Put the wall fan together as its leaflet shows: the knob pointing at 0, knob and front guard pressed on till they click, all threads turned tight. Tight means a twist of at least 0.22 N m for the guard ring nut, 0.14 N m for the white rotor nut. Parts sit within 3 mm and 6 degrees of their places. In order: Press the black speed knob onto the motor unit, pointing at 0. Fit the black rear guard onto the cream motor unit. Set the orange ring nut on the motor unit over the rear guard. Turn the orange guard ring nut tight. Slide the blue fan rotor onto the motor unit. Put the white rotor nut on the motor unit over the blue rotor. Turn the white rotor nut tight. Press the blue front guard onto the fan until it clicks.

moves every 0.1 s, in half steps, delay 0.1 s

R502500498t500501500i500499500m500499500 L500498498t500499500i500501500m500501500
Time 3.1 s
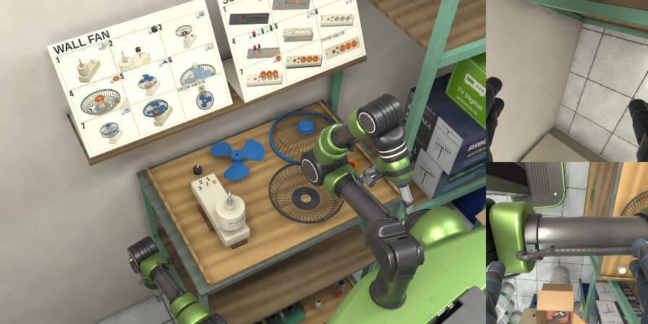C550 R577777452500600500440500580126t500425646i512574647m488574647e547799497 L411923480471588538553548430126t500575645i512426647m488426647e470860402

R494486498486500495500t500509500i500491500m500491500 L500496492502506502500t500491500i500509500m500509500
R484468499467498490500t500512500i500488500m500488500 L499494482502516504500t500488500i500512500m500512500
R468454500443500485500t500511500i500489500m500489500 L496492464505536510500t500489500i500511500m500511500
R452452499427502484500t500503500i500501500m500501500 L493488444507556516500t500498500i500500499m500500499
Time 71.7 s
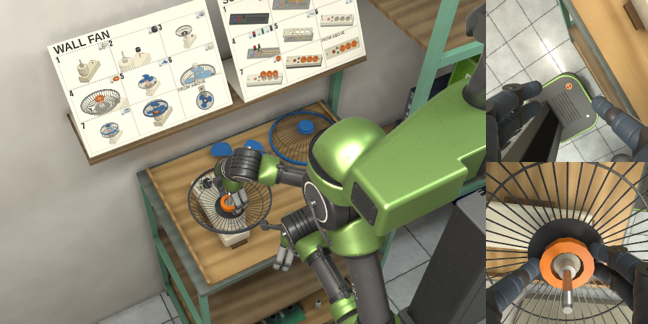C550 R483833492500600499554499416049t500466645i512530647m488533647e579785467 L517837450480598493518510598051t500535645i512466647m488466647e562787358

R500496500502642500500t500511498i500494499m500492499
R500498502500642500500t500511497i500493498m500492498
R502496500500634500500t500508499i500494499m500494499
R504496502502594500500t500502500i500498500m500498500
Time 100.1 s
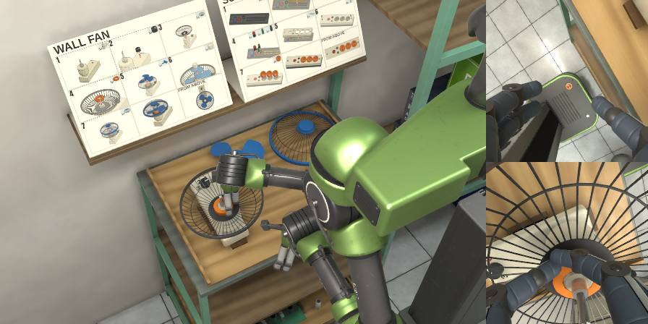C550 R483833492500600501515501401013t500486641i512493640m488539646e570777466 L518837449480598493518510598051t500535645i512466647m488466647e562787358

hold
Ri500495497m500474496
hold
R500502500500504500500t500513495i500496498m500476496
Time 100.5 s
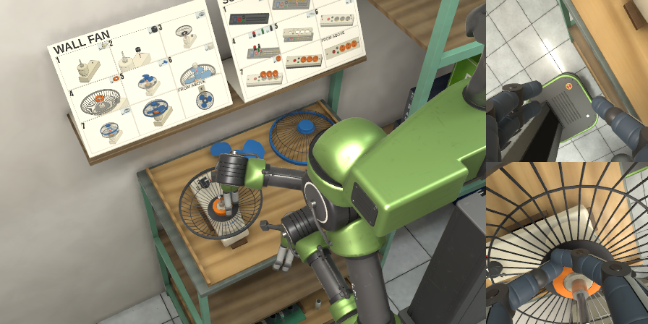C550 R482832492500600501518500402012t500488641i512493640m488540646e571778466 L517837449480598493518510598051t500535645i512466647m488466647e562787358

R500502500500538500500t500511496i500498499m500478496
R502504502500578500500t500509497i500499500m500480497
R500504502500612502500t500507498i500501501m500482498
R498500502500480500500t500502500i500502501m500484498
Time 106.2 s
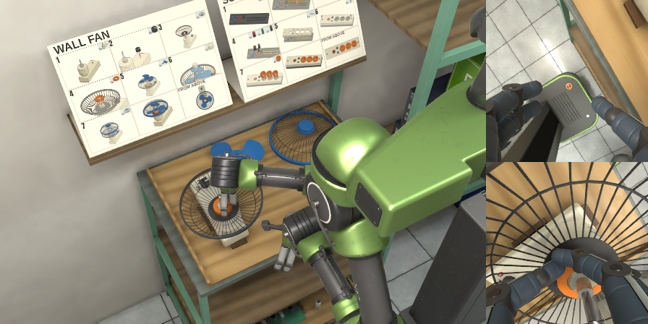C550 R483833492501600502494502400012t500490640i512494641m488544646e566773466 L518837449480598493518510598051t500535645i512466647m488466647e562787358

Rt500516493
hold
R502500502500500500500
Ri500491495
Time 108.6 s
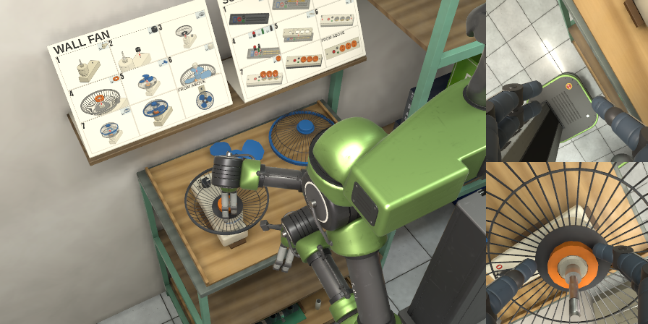C550 R483832493500600503498503400071t500460645i512535646m488562647e568775465 L517837449480598493518510598051t500535645i512466647m488466647e562787358

Rt500502500i500490502m500494500
Rt500504500i500483504m500493500
Rm500493500
Rm500493500
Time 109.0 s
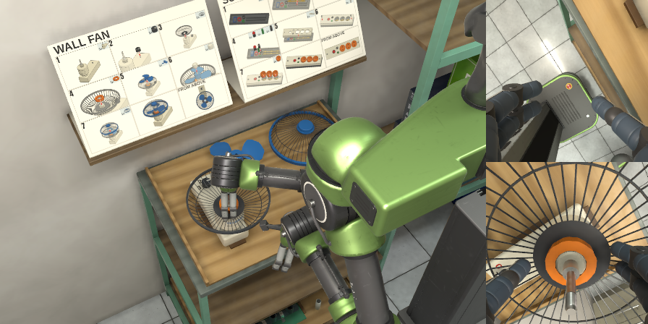C550 R483832493501600502498502400083t500453646i512550646m488558647e568775465 L517837450480598493518510598051t500535645i512466647m488466647e562787358

Rm500493500
Ri500499500m500493500
Rm500493500
Rm500494500
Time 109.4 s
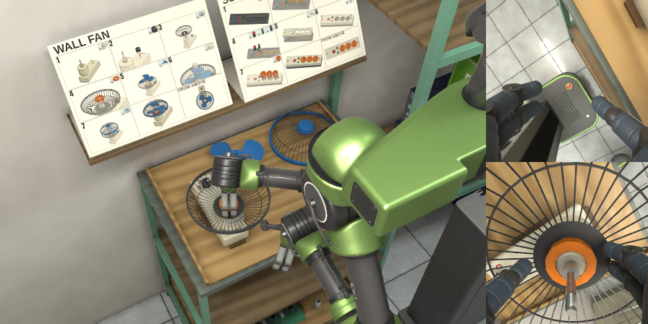C550 R483832493501600502498502400076t500454646i512545647m488550647e568775465 L517837450480598493518510598051t500535645i512466647m488466647e562787358

hold
hold
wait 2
R500504500498500502500t500505500i500495500m500495500
R496510502494500502500
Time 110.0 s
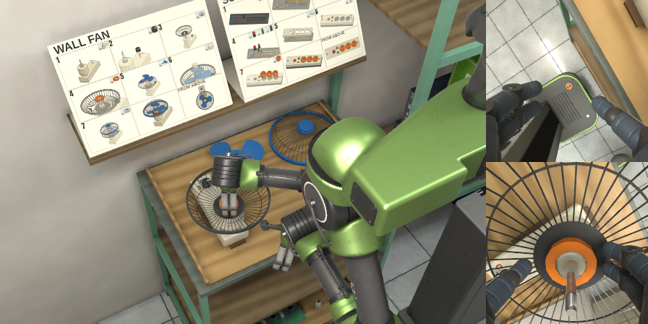C550 R483832493501600502498502400072t500455646i512544647m488544647e568775465 L517837450480598493518510598051t500535645i512466647m488466647e562787358

R496510502
R496508502t500505500i500496500m500496500
Rt500512499i500491499m500491499
Rt500516497i500488498m500488498
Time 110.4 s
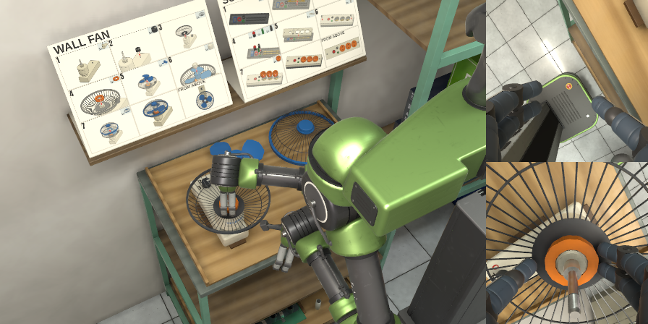C550 R482834493500600500498500400062t500460645i512539647m488539647e567774466 L517837450480598493518510598051t500535645i512466647m488466647e562787358

Rt500510498i500492499m500493499
Rt500508499i500491499m500491499
Rt500513497i500486498m500486498
Rt500515497i500485498m500484498
Rt500517495i500484497m500483497
Rm500483497
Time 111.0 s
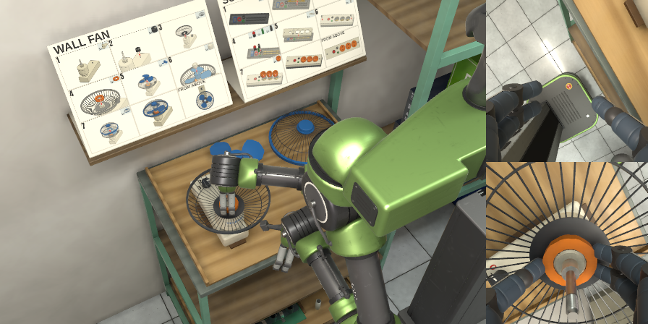C550 R482834493500600499498499400045t500470644i512533646m488533646e567774466 L517837449480598493518510598051t500535645i512466647m488466647e562787358

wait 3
R504502502502502500500
R504500502502508500500
R504500502502514500500
R502500502502516500500
R502500502500518500500
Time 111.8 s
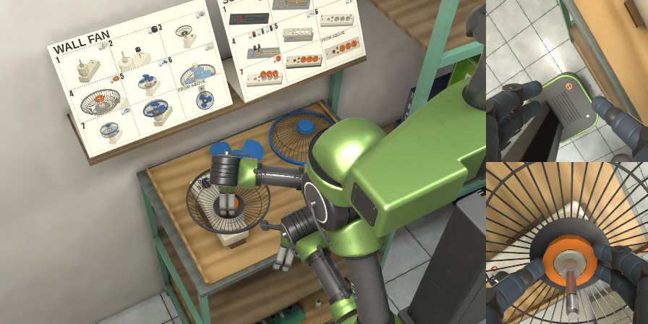C550 R482834493500600499495499400045t500471644i512533646m488533646e566773466 L517837449480598493518510598051t500535645i512466647m488466647e562787358

R502498500500500500500
hold
hold
hold
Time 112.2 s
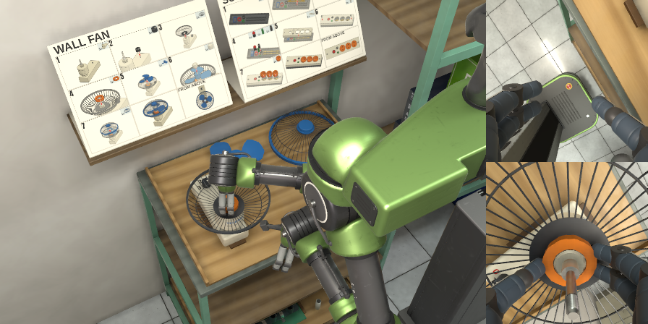C550 R482834493500600499492499400045t500471644i512532646m488533646e566773466 L517837449480598493518510598051t500535645i512466647m488466647e562787358

hold
Rt500516496m500484497
Rt500508499i500493499m500492499
Rt500499500i500501500m500500501
Rt500498500i500502500m500502500
Rt500497500i500503500m500503500
Rt500497500i500503500m500504500
Rt500497500i500503500m500503500
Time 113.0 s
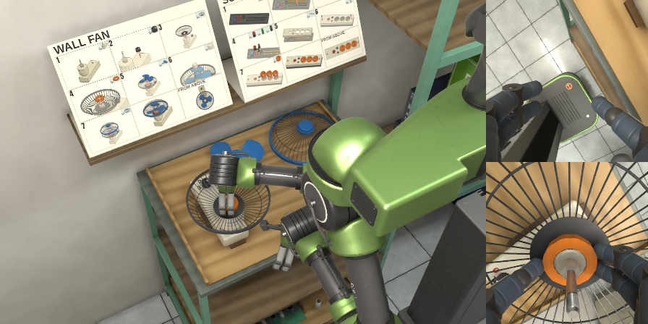C550 R481834493500600499493499400051t500468644i512536646m488535646e566773466 L517837450480598493518510598051t500535645i512466647m488466647e562787358

Rm500503500
Ri500501500
Ri500499500m500502500
Ri500499500
R504496498
R504490498
R504480498t500498500m500499500
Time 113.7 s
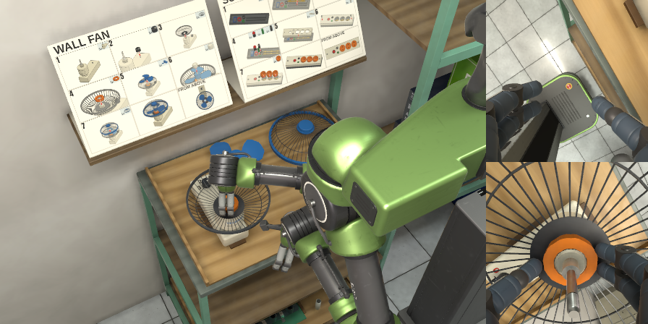C550 R482834493500600499493499400055t500465644i512537646m488538646e566773466 L517837450480598493518510598051t500535645i512466647m488466647e562787358

R502466500t500497501
R502456500t500497501i500501500
R502446500
R504438498t500499500
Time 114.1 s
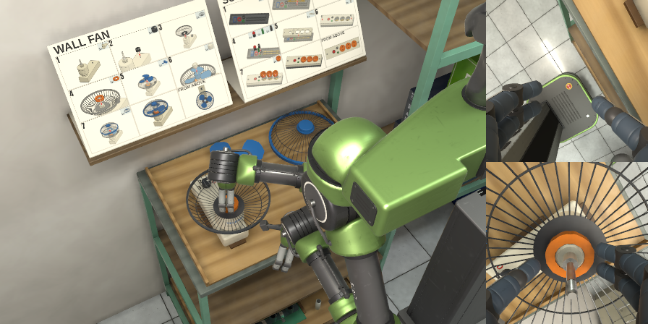C550 R482829493500600499493499400057t500463645i512537646m488538646e566773466 L517837450480598493518510598051t500535645i512466647m488466647e562787358

R506430498t500499500
R518436501
R532448504498500500500
R554468509496500500500
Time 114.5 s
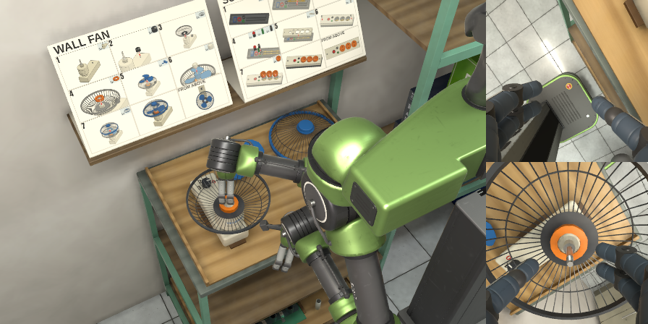C550 R482818493500600499493499400059t500462645i512538646m488538646e566773466 L517837450480598493518510598051t500535645i512466647m488466647e562787358

R571486512494500500500t500501500i500500501
R589502513492498500500t500502500i500499500m500498500
R597510512492496502500t500509499i500493500m500493500
R597512512492494502500t500503500i500498500m500498500
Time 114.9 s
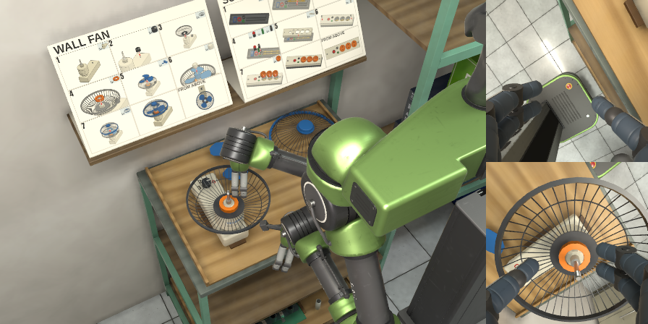C550 R493815495500600496493496400058t500462645i512538646m488538646e574781468 L517837450480598493518510598051t500535645i512466647m488466647e562787358

R596514511492494504500t500510498i500492499m500492499
R592514509492492504500t500498501i500500501m500500501
R592516509494492504500m500501500
R598520510494490504500i500502500 L502494506500508504500
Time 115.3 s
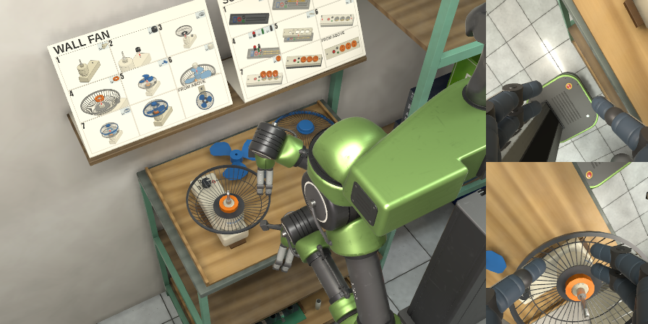C550 R509817497498600491497491400045t500470644i512532646m488532646e588791468 L517837450480598493518510598051t500535645i512466647m488466647e562787358

R609524512494488506500i500501500m500501500 L499488516500520508500
R626528511494484508500 L498476536497544516500
R640532512493484512500 L495462558495568524500
R650534511493484512500 L494452572492584530500
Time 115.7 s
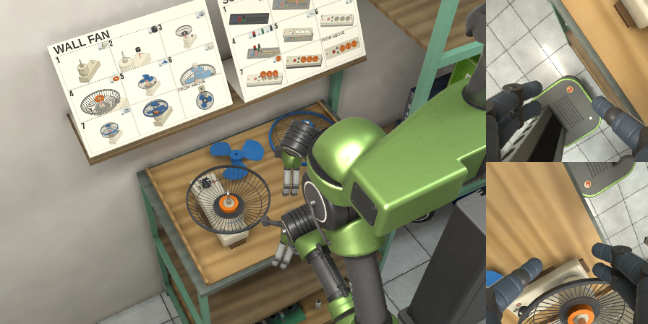C550 R526821498495599487504487401051t500465646i512534647m488534647e606799467 L516835452476597495528512595051t500535645i512466647m488466647e560788359

R656536509493486512500 L494450576492588534500
R658534507495490512500 L494454570494582534500
R658532503497494510500 L494458562494574532500
R658530499499498510500 L493462556494566530500
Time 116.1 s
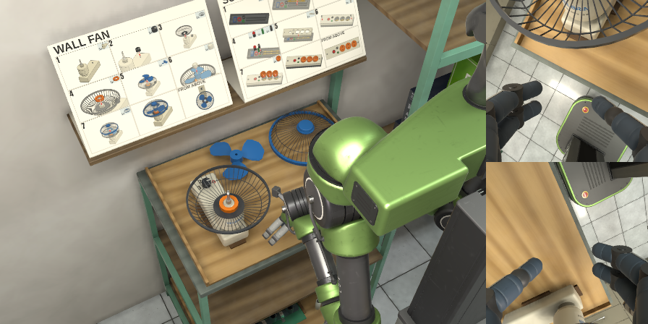C550 R549826500490598483513484402051t500465646i512534647m488534647e633805461 L515828463460591506563523574051t500535645i512466647m488466647e551795368

R658528497500504508500 L493464554492562530500
R659528495502510506500 L491466554492560532500
R659526493504518504500 L489464555492562536500
R653524489506524500500 L487466559492564538500
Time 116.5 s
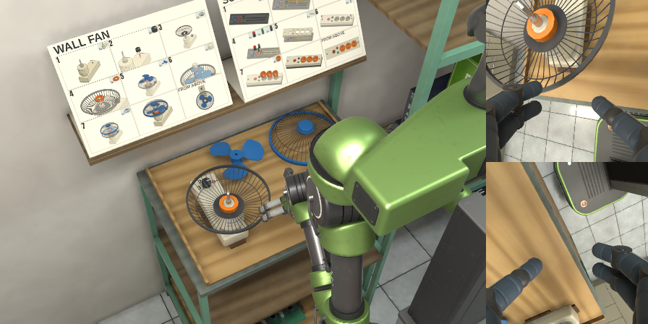C550 R580832500483597482514484402051t500465646i512534647m488534647e657802444 L513821475448582523582541539051t500535645i512466647m488466647e546800377

R645522486506528498500 L487466559490564539500
R623518485506526496500 L485470559488562541500
R591512487506522498500 L485474559486560541500
R555508489504514498500 L483478559486558541500
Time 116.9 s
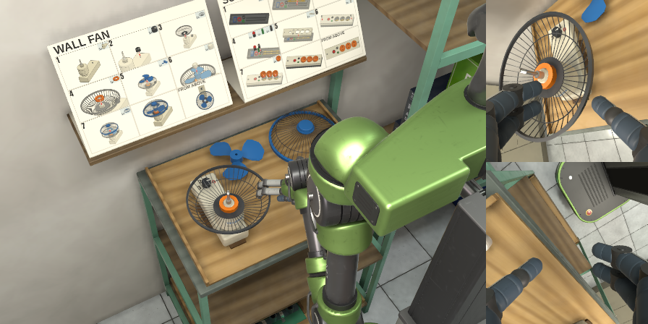C550 R605836498480597488499487401051t500465646i512534647m488534647e666791419 L511815486442571540579561505051t500535645i512466647m488466647e542802387

R526504495 L483482559484556541500
L481484557482554543500
L483488555482550541500
L483492553480546541500
